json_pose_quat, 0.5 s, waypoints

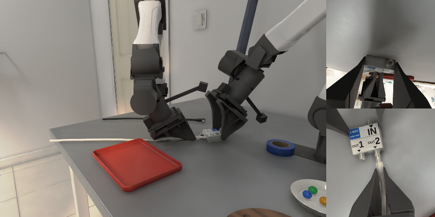R 208 11 819, -38 28 -88, 59 81 0, 11. L 128 50 816, 55 -36 -75, 54 84 0, 54. Camera 651 376 1053, -65 -71 -26, -73 68 -2
{"right": {"position": [0.208, 0.011, 0.819], "rotation": [0.230, -0.303, -0.922, -0.074], "gripper": 0.011}, "left": {"position": [0.128, 0.050, 0.816], "rotation": [0.339, 0.264, 0.897, -0.101], "gripper": 0.054}}

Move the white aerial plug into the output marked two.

{"right": {"position": [0.206, 0.012, 0.818], "rotation": [0.228, -0.306, -0.922, -0.069], "gripper": 0.001}, "left": {"rotation": [0.339, 0.264, 0.897, -0.103], "gripper": 0.044}}
